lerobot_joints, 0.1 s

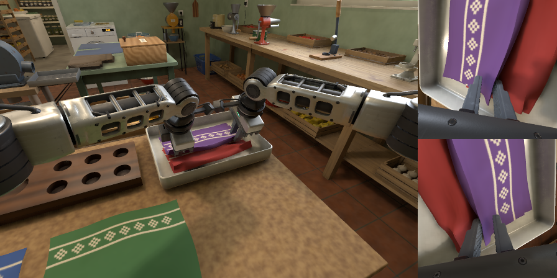R joints 85 37 -87 74 75 -67 -61, 626 -210 811, 41 8 -91, 89 17 42, 19. L joints 89 0 -94 60 67 -79 -15, 591 -24 810, 41 8 -91, -89 -17 -42, 19. Torso joints 272. Base. Head -12 35. Camera 126 -18 1162, 80 -17 -57, -21 -98 0
{"right_j1.pos": 85.2, "right_j2.pos": 36.9, "right_j3.pos": -86.7, "right_j4.pos": 74.3, "right_j5.pos": 74.6, "right_j6.pos": -67.4, "right_j7.pos": -60.9, "right_grip.pos": 17, "left_j1.pos": 89.0, "left_j2.pos": -0.3, "left_j3.pos": -94.0, "left_j4.pos": 60.4, "left_j5.pos": 67.2, "left_j6.pos": -78.7, "left_j7.pos": -15.5, "left_grip.pos": 17, "t1.pos": 271.8, "forward.pos": 0.0, "left.pos": 0.0, "turn_left.pos": 0.0, "pan.pos": -12.0, "tilt.pos": 35.0}

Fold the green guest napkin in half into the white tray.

{"right_j1.pos": 86.3, "right_j2.pos": 38.5, "right_j3.pos": -87.4, "right_j4.pos": 77.2, "right_j5.pos": 74.5, "right_j6.pos": -67.7, "right_j7.pos": -59.4, "right_grip.pos": 17, "left_j1.pos": 89.9, "left_j2.pos": 0.7, "left_j3.pos": -93.5, "left_j4.pos": 63.2, "left_j5.pos": 67.5, "left_j6.pos": -80.0, "left_j7.pos": -14.2, "left_grip.pos": 17, "t1.pos": 274.3, "forward.pos": -0.1, "left.pos": 0.0, "turn_left.pos": 0.0, "pan.pos": -11.8, "tilt.pos": 35.0}
